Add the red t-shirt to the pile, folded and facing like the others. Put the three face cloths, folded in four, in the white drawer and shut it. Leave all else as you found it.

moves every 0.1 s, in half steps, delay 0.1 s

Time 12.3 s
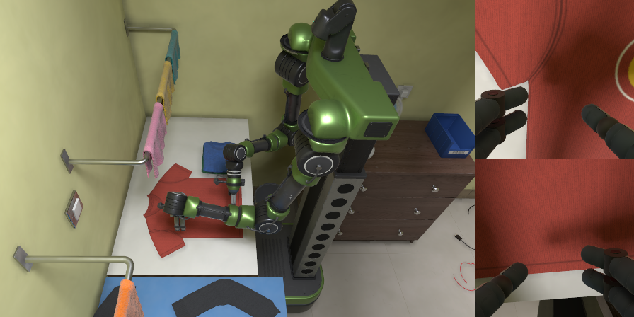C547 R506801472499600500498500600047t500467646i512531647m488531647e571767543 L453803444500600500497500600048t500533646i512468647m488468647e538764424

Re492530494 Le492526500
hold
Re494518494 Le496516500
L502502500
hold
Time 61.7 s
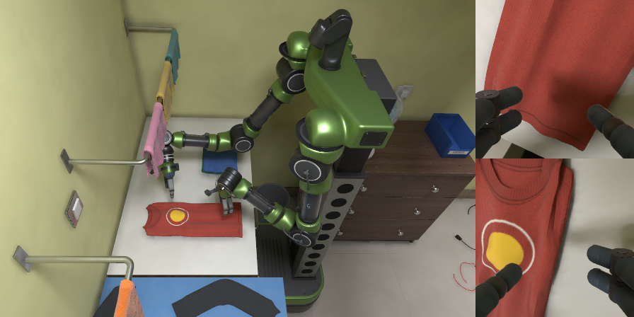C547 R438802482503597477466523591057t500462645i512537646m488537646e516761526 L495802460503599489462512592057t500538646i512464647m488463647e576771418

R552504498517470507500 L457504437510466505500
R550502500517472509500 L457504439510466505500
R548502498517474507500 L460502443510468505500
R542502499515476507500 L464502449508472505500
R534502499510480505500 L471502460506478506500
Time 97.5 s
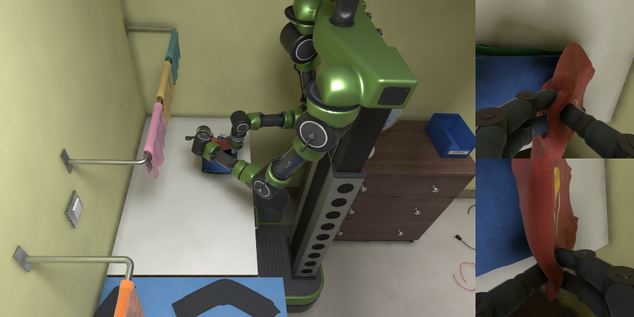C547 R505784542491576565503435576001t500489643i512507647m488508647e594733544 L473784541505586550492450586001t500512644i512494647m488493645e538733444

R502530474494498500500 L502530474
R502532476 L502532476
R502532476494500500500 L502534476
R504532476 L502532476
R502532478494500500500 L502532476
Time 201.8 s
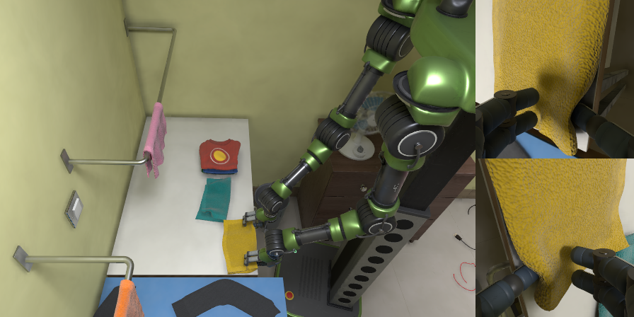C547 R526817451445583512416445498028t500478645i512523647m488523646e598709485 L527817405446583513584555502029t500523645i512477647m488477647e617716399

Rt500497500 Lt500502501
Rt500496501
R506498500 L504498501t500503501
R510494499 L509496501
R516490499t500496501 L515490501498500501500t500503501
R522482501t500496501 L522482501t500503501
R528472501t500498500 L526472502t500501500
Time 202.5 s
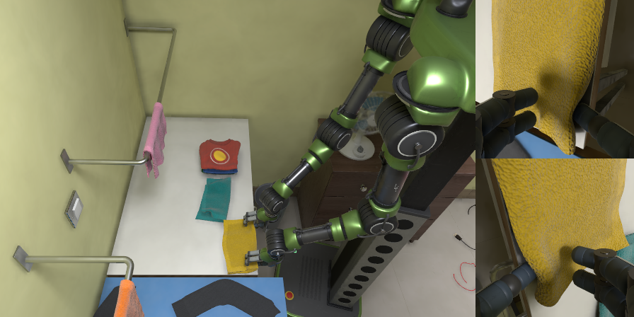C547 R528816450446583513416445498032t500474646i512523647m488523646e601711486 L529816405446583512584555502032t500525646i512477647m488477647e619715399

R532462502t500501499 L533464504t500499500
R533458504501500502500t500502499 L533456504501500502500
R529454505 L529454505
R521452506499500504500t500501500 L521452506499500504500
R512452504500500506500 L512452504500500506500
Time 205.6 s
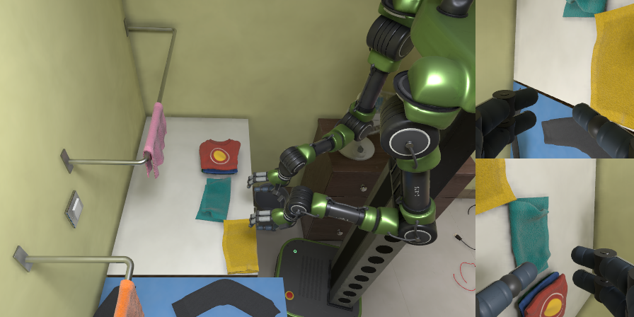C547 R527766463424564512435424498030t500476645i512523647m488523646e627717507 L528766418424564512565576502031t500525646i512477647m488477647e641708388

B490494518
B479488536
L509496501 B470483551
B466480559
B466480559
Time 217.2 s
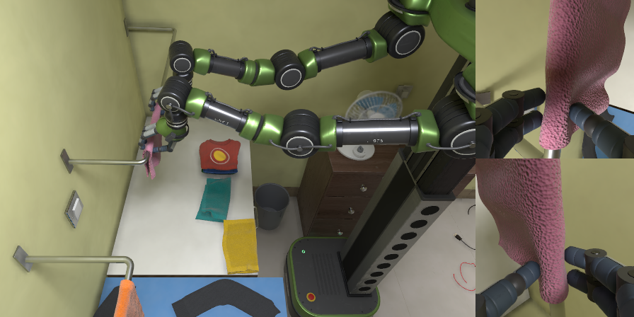C547 R437684481433573509426432498021t500478646i512516648m488517647e546648493 L439684435433573508574568502021t500521647i512484648m488483648e548648417

Rt500506498i500495497m500496498 Lt500490497i500507497m500510497
Rt500510497i500491496m500493497 Lt500486495i500510496m500513496
Rt500514496i500488496m500489496 Lt500485495i500511496
Rt500513496i500488496 Lt500486495
hold
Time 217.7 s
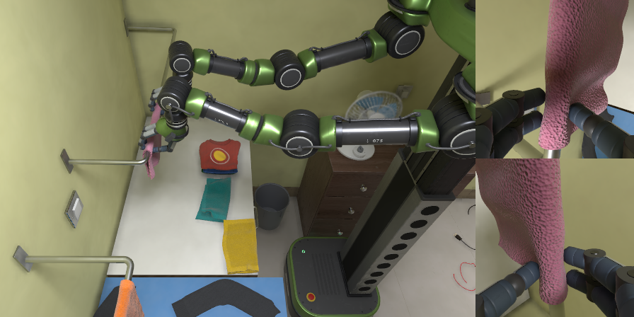C547 R437684481433573509426432498019t500480646i512515648m488517647e546648493 L439684435433573508574567502020t500520646i512483648m488483648e548648417

hold
hold
hold
hold
hold
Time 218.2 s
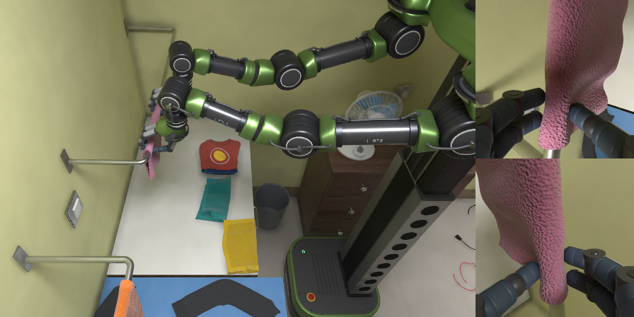C547 R437684481433573509426432498019t500480646i512515648m488517647e546648493 L439684435433573508574567502020t500520646i512483648m488483648e548648417

hold
hold
hold
hold
R508498501
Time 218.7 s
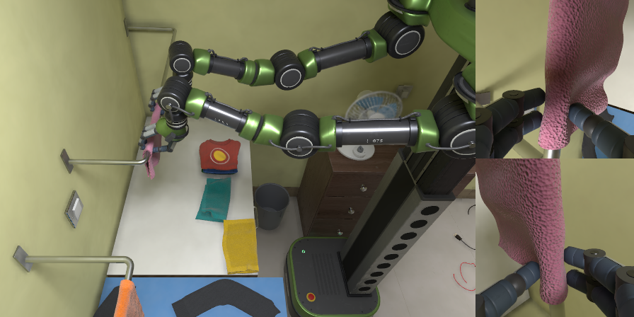C547 R437684481433573509426432498019t500480646i512515648m488517647e546648493 L439684435433573508574567502020t500520646i512483648m488483648e548648417

R510496501 L508496499
L510494499
R512494501 L512494499
R514492499 L514492499
L514490499m500513495
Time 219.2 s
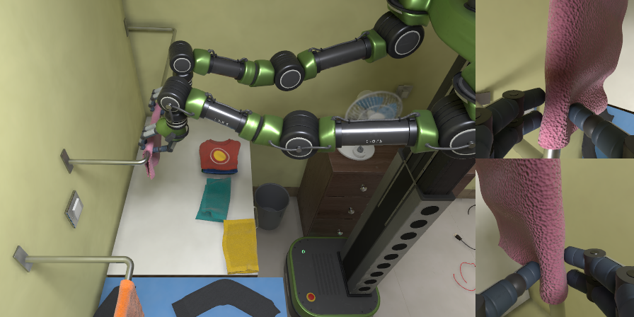C547 R438684481433573509426433498019t500480646i512516648m488517648e547650493 L439684435433573508574567502020t500520646i512483648m488483648e548649417

R516490499 L514490499
L516490499
R516490501 L516488499
R514492499
R510496499 L510496499
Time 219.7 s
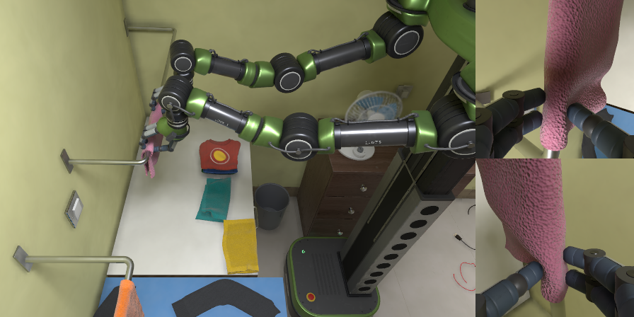C547 R439683481432573509426432498012t500484644i512514647m488513646e547651493 L440683435433573508574568502011t500515644i512487646m488486647e549651417

R504504500t500506498i500490497m500494498 L504504498i500506498
R500504500i500492497m500494498 Lm500508498
R502504500t500505498 L502502498
R504502502 L504502498
R506502502 L506502498t500495498i500506498
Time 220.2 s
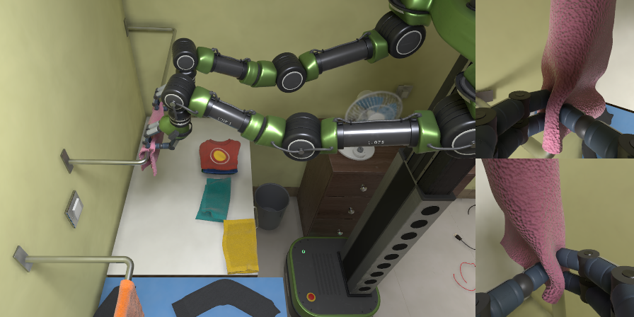C547 R440682481432573509427432498005t500488643i512509645m488510645e547651493 L441682435432573508573568502004t500511643i512490645m488489646e549651416

R506502502 L506502498
R508500499 Lm500508497
L508500499
R508500499
R508498499 L508498499
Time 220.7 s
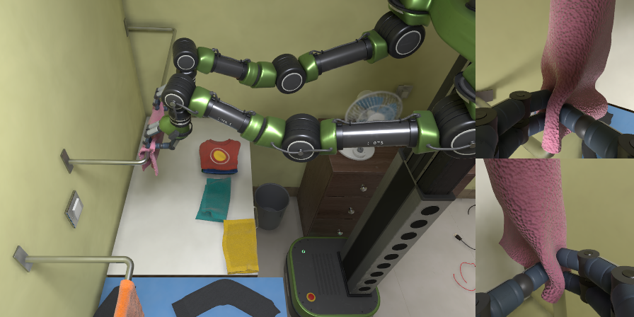C547 R440682481432573508426432498005t500488643i512509645m488510646e547652493 L441682435432573508574568502004t500511643i512490645m488489646e549652416

hold
L508498497
R506496500i500493498 L508498497
R508496499 L508498499
L508498499
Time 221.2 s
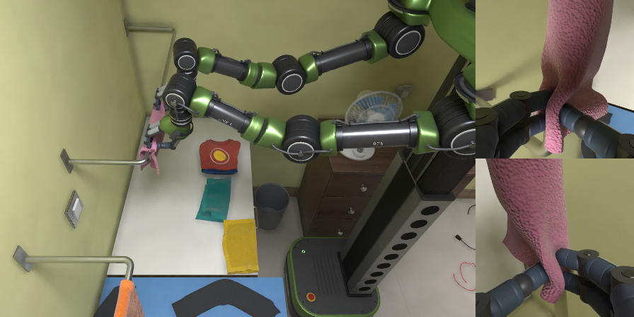C547 R441682481433573509426433498004t500488643i512509646m488510645e548653493 L442681435433573508574568502003t500510643i512490645m488491646e550653416

R508496501t500506498m500494498
L506496500
R506494502i500493497 L506496500
R506494500500500502500 L508494499500500502500
R508494499
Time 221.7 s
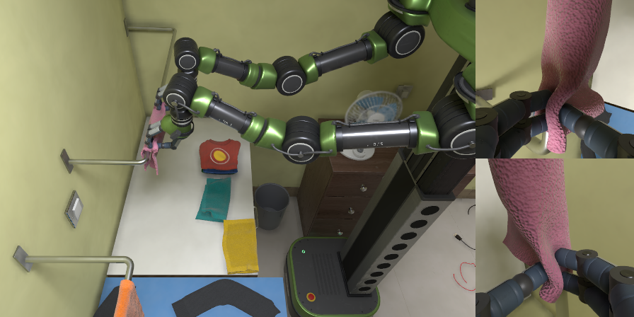C547 R442681481433573509426433498004t500487643i512508646m488509645e548654493 L443681435433573508574567502002t500510643i512490645m488492645e550653416

L508496499
R508496499500500502500 L508496499500500502500
R508496499 L508494499
R508494499500500502500
R508494501500500502500 L506494500500500502500
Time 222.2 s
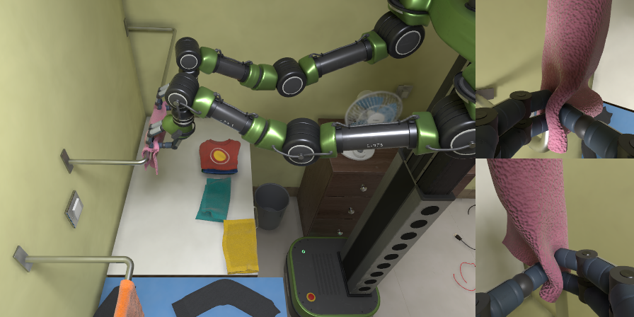C547 R442681481432573509427432498004t500487643i512508646m488508645e549655493 L443681435432573508573568502002t500510643i512490645m488492645e550655416

R506494502500500504500 L506496500500500504500
R506496502 L508496499
R506496500 L508494499
R508496499500500502500 L508494499500500502500
R508494499500500504500 L508494499500500504500
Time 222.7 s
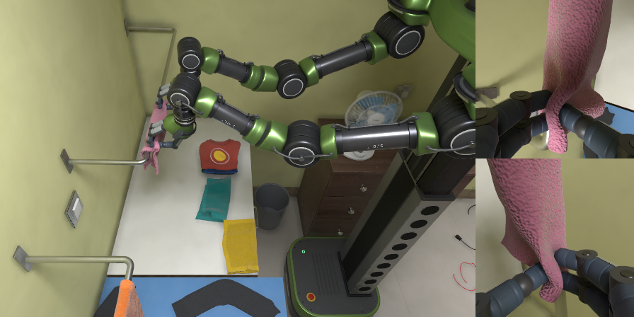C547 R443680481431571509428430498004t500487643i512508646m488508645e549657493 L444680435431571509572570502002t500510643i512490645m488492645e551657416

R510494499 L508494499
R510492499500500504500 L510494499500500504500
L510494499
hold
hold
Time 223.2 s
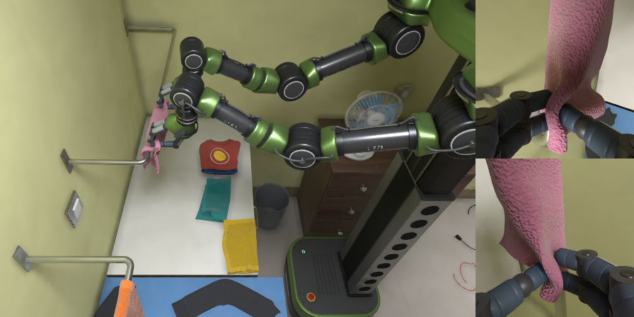C547 R444679480429570509430429498004t500488643i512508646m488508645e550659493 L445679435429570509570571502002t500510643i512490645m488492645e552659416

hold
hold
hold
L502496500
hold
hold
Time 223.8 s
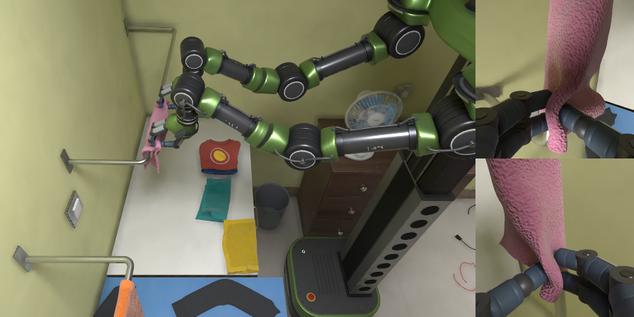C547 R444679481429570509430429498004t500488643i512508646m488508645e550659493 L445679435429570509570571502002t500510643i512491645m488492645e552660416

hold
hold
hold
hold
hold
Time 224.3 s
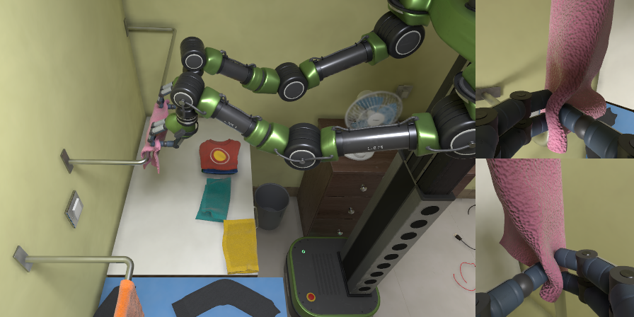C547 R444679481429570509430429498004t500488643i512508646m488508645e550659493 L445679435429570509570571502002t500510643i512491645m488492645e552659416

R510496501498500504500t500509497i500491497m500493498 L510498499500500504500t500493497i500507497m500507497
R518494501499500508500t500516493i500486494m500488495 L518496499499500508500t500486493i500513494m500513494
R530494500499500514500t500518491i500484492m500486493 L532496498499500514500t500484492i500515493m500515493
R540492499499500518500t500518491i500484492m500485493 L542494499499500518500
R552494498500500522500 L552496498500500522500
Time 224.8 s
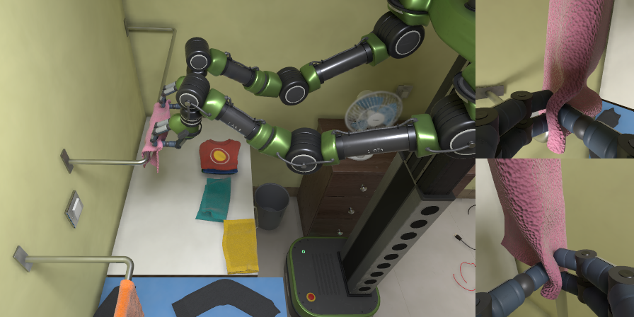C547 R446679481426567508433426498002t500489643i512507646m488508645e552664493 L447679435426566509567574502000t500509642i512491645m488493645e554664416

R558496496500500526500 L558496496500500526500
R562498493498500528500 L562498495500500528500
R562500493498500528500 L564500495500500526500
R562504495500500522500 L562504495500500522500
R562510495499500518500 L562510493499500518500
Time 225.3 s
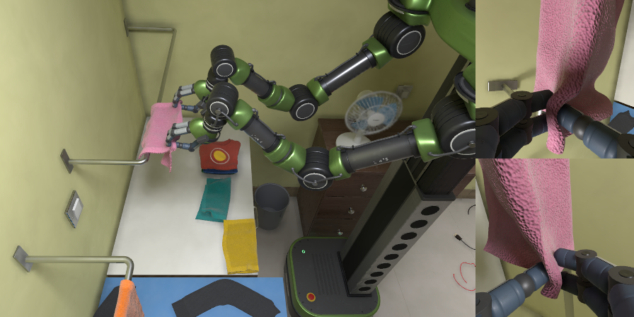C547 R457678480415552508448415499002t500489643i512508646m488508645e563681493 L458678434415552509553585502000t500509642i512491645m488493645e565681415

R560516494499500514500 L560516492499500516500t500485493
R558522492499500514500 L557522490499500514500
R553524490501500512500 L553526490499500512500
R549526490501502512500 L549526490499500510500
R539522491 L540522493499500508500
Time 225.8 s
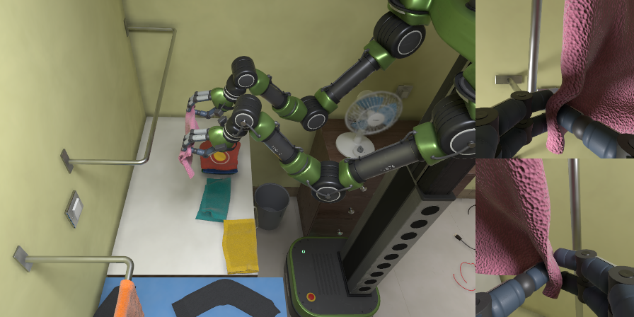C547 R469682478410543508457410499002t500489643i512508646m488508646e577695494 L470682432410543508543590501000t500508642i512491645m488493645e580696414

R530518494500500506500 L530518494500500506500
R518510497500500504500 L518510497
R510506499
hold
hold
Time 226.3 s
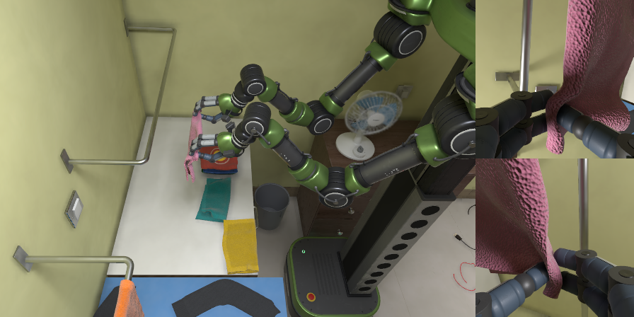C547 R472684477409540508460408499002t500489643i512508646m488508646e582698494 L474685431409540508541591501000t500508642i512491645m488493645e584699413

hold
hold
hold
hold
R502504500 L504504500
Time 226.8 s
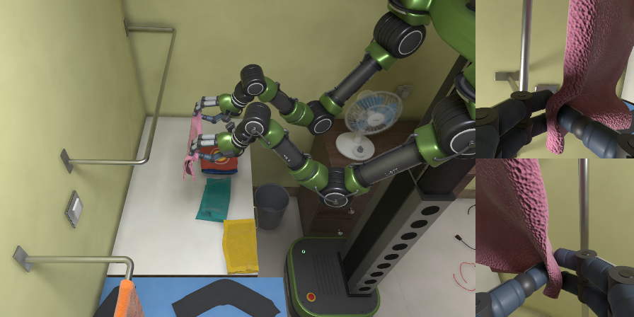C547 R473685477409540508460408499002t500489643i512508646m488508646e582698494 L474685431409540508541591501000t500508642i512491645m488493645e584699413

R502512500e498512500 L502512500e498512500
R502524502e496524500 L502524500e498526500
R504536502e496538500 L502536500e496538500
R502546502e498546500 L502546502e498548500
R502558500e500554502 L502558502e502554500
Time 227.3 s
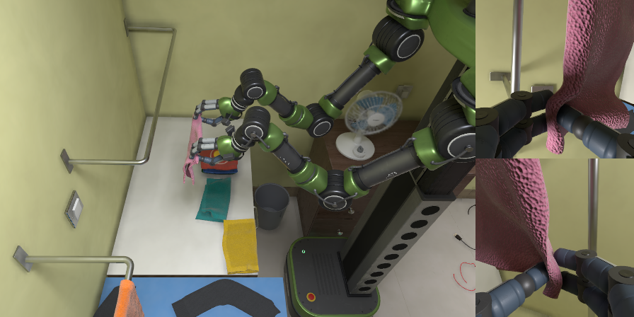C547 R473689477409540508460408499002t500489643i512508646m488508646e582702494 L474689431409541508541591501000t500508642i512491645m488493645e584703413

R502566500e502558502 L504566502e504558500
R504562500e502558502 L504562500e504558500
R504556500e500556500 L504558500e500556500
R504552500e498554500 L502554500e498554500
R502554500e498554500 L502554500e498554500
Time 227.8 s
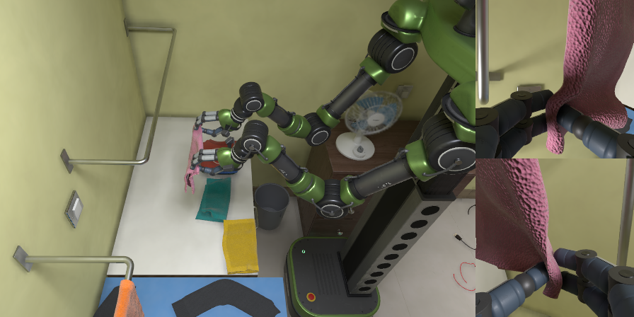C547 R473703477409540508460408499002t500489643i512508646m488508646e583715494 L474703431409540508541591501000t500508642i512491645m488493645e585717412

R502552500e496552500 L502552500e498554500
R502554500e498554500 L502552500e498554500
R502550502e496554500 L504552500e498554500
R504554502e498554500 L504554500e498554500
R504552502e496554500 L504552500e498554500
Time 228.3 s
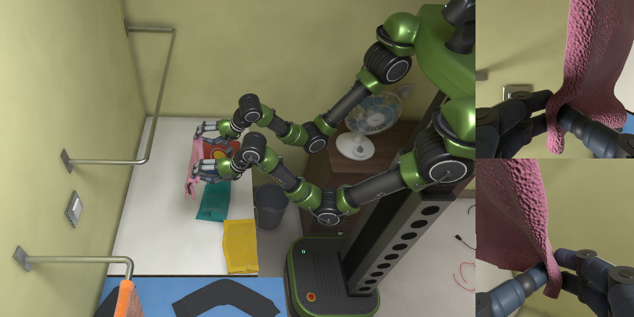C547 R472714477409540508460408499002t500489643i512508646m488508646e583727494 L474714431409540508541591501000t500508642i512491645m488493645e585728412

R502554500e498554500 L502554500e498554500
R502552500e496552500 L502552500e498554500
R502552500e498552500 L502552500e498554500
R502554500e498554500 L502552500e498554500
R502554500e498554500 L502554502e498554500
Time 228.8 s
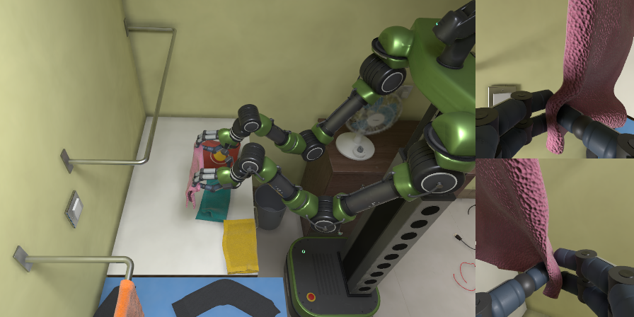C547 R472724477409540508460408499002t500489643i512508646m488508646e583736494 L474724431409540508541591501000t500508642i512491645m488493645e585737412

R502552500e498554500 L502552502e498554500
R504552500e498554500 L502552502e498554500
R504552500e498554500 L504552500e498554500
R504554500e498554500 L504554500e498554500
R502552502e498554500 L504552500e498554500
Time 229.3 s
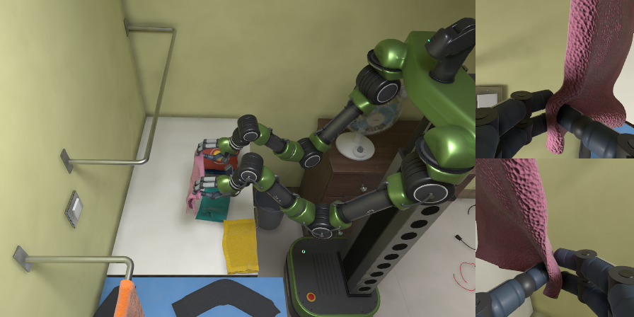C547 R473735477409540508460408499002t500489643i512508646m488508646e583747494 L474735431409540508541591501000t500508642i512491645m488493645e585748412

R502550502e496552500 L502552500e498554500
R502544502e494550500 L502546500e494552500
R502536500e492544499 L502536500e492544503
R502524500e494530498 L502522500e494532502
L502510500
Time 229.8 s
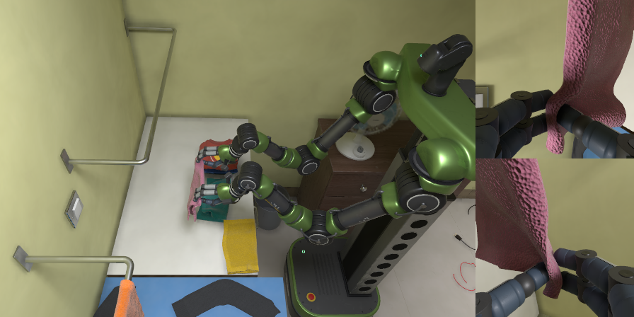C547 R472745477409540508460408499002t500489643i512508646m488508646e582759494 L474745431409540508541591501000t500508642i512491645m488493645e584760413

hold
hold
hold
hold
hold
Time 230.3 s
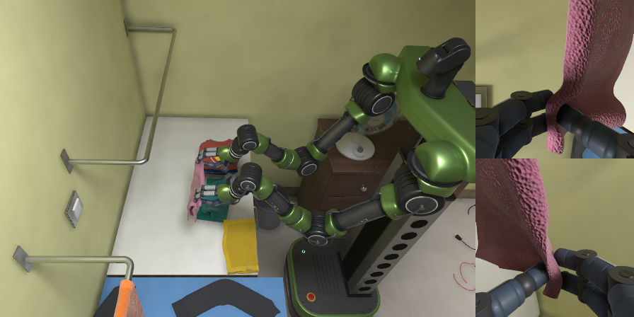C547 R473746477409540508460408499002t500489643i512508646m488508646e582759494 L474746431409540508541591501000t500508642i512491645m488493645e584761413

hold
hold
R502504494500500498500 L500504494
R497508484500500496500 L497508486500500496500
R492516473499500492500 L492516473499500492500
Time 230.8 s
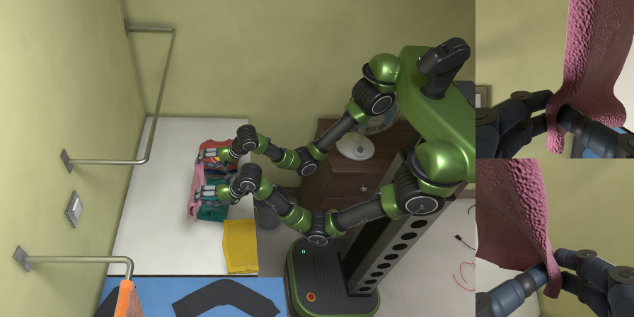C547 R472746476409541508459409499002t500489643i512508646m488508646e581759494 L473747430409541508541591501000t500508642i512491645m488493645e584761412

R487522461499500488500 L489522463499500488500
R484530453501500486500 L484530453501500486500
R484536447501500482500 L482536447501500484500
R482540447501500482500 L482540447501500482500
R482542447501500480500 L482542447501498480500
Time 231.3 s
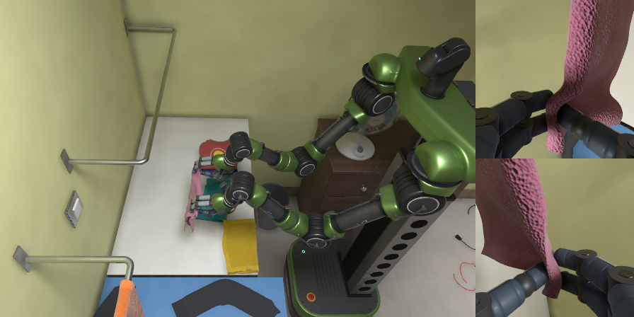C547 R469753467414550508450414499002t500489643i512508646m488508645e577755489 L470753421414550508550587501000t500509642i512491645m488493645e581759408

R482544451500500480500 L482544451500500480500
R482548453500500480500 L480546453500500480500
R483550457500498480500 L481548457500500480500
R483550459500498480500 L481548459500500480500
R483550465501500482500 L483552463500500480500
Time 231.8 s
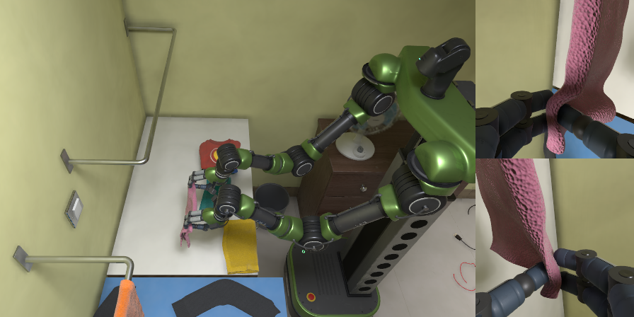C547 R465762458421560509439421498002t500489643i512507646m488507645e573749485 L466762413421560509561579501000t500509642i512491645m488493645e577756405

R483552467499500482500 L483552467501498482500
R482554471499500482500 L484554471499500482500
R482558473499500482500 L484556473499500482500
R484560475501500482500 L484558475501500482500
R484562477501500482500 L484562477501500482500
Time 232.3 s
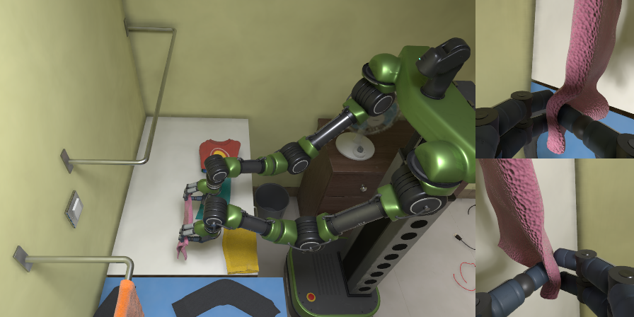C547 R461774452429570509430429499002t500489643i512507645m488507645e567741481 L462774406429570508571571501000t500509642i512491645m488493645e572751402

R487558481501498484500 L487558481501500484500
R489552485499498484500 L489554483499500486500
R493542490499500488500 L491542489499498490500
R496530494499500490500 L495532492499498492500
R500518498 L498518498
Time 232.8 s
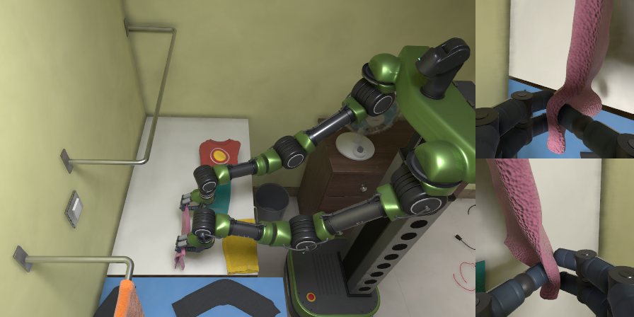C547 R458785448437577509422437498002t500489643i512507645m488507645e560729478 L460785402437577509578563502000t500509642i512492645m488493645e567746400

hold
L502502502500500498500
hold
hold
hold
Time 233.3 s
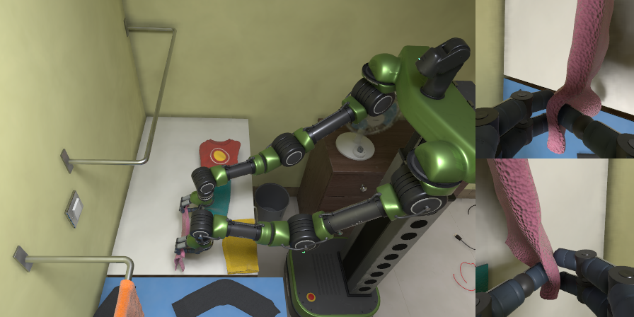C547 R458787447439578509421439498002t500488643i512507645m488507645e557725477 L459787402438578508579562502000t500509642i512492645m488493645e566745399

hold
hold
R506496506
L500496504
hold
hold
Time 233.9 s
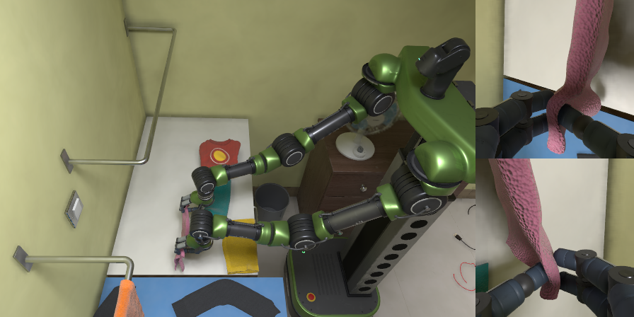C547 R458787448439579509421439498002t500488643i512507645m488507645e558726478 L459787402438578508579562502000t500509642i512492645m488493645e566745400

L502498502
hold
hold
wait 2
R502502502500500502500 L502502502500500502500
R498506502500500504500 L498508502500500504500
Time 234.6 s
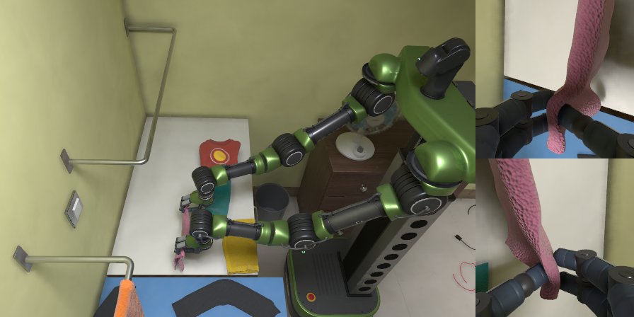C547 R458787448439578509421439498002t500488643i512507645m488507645e558726478 L459787402438578508579562502000t500509642i512492645m488493645e565744400

R496514504500500506500 L496514502500500506500
R496520504501500508500 L494520502501502508500
R498524504499500510500 L496524502501502510500
R500524504499500510500 L498524502501502510500
R502522506499500510500 L504522502501500508500
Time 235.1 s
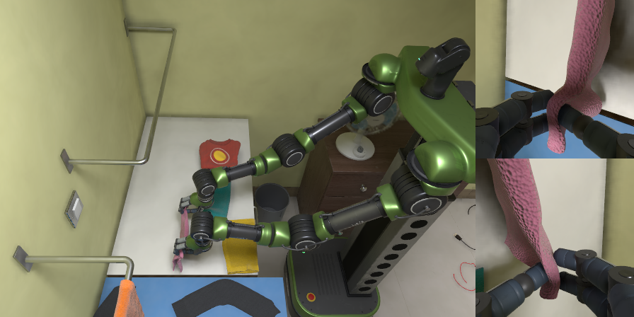C547 R456791448435575509424435498002t500489643i512507645m488507645e559728478 L457791402435575509576565502000t500509642i512492645m488493645e567747400

R508518505500500506500 L508516503
R518514505500500502500 L516514503
R526510504500500498500 L526512504500500498500
R534508503500500494500 L532508504500500496500
R538508503500500494500 L538508503500500494500
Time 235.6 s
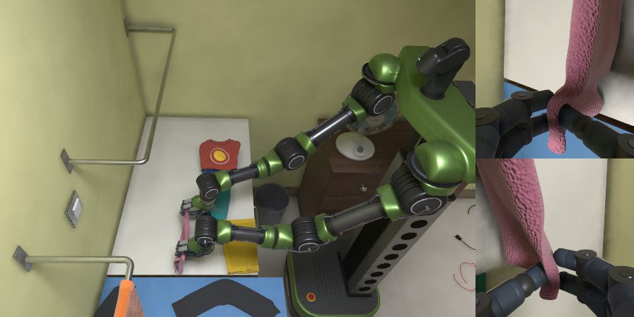C547 R459795449433574509426433498002t500489643i512507645m488507645e562734479 L460794403433574509574567502000t500509642i512492645m488493645e571750400

R538508503500500494500 L538508503500500494500
R536510503502500494500 L536510501500500494500
R534510503502500494500 L532512502500500494500
R532512502502500494500 L530512502500500494500
R532514504500500494500 L530514502500500494500
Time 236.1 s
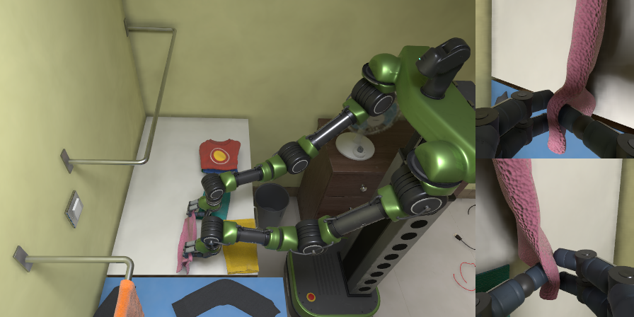C547 R466797449437577509423436498002t500489643i512507645m488507645e567740480 L467797403436577509577564502000t500509642i512492645m488493645e575754400

R530514502500500494500 L530514502500500494500
R530516504500500494500 L530514502500500494500
R528516502500500494500 L528516502502500494500
R528516502500500494500 L528516502502500494500
R528516502500500494500 L526516502500500494500
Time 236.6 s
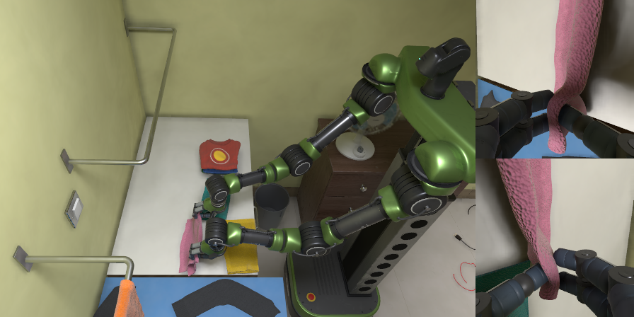C547 R471800449440579509420440498002t500488643i512507645m488507645e570744481 L472800403440579509580560502000t500509642i512492645m488493645e578757400

R528518504 L526518502
R526518504500500496500 L526520502500500496500
R526520502 L526520502
R526520502 L526518502500500498500
R524522502500500498500 L524520502500500496500
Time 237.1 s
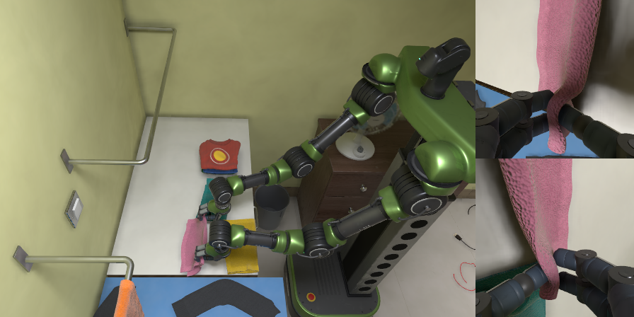C547 R476804449442581509419442498002t500488643i512507645m488507645e573748482 L477804403442581509581558502000t500509642i512492645m488493645e582760400

R524522502500500496500 L524522502
R524522502 L522522502
R524522500 L524524502500500498500
R524524502500500498500 L524524502500500498500
R522524502500500498500 L522522500
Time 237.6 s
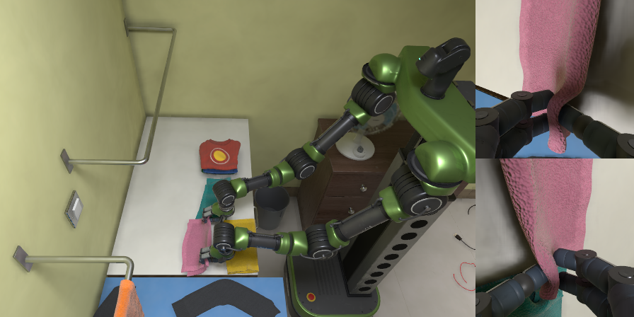C547 R481809449444582509417444498002t500488643i512507645m488507645e576751483 L482810403444582509583556502000t500509642i512492645m488493645e586762400

R520522502 L520522500500500498500
R520524502500500498500 L520524500
R520524500 L520524502500500498500
R518520501500500498500 L518520503500500498500
R514516501 L514516503
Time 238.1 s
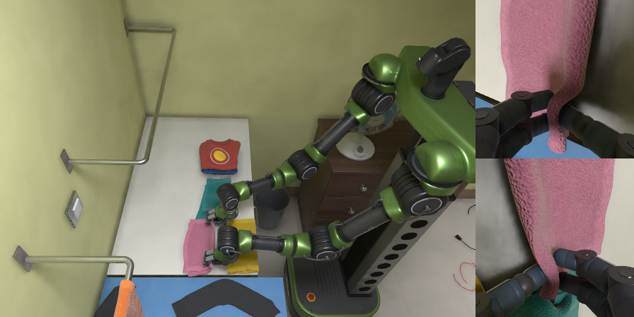C547 R485815449445583509417445498002t500488643i512507645m488507645e578754483 L486815403445583509583555502000t500509642i512492645m488493645e589764400

R510512501 L510512501
hold
hold
Ri500484493
hold
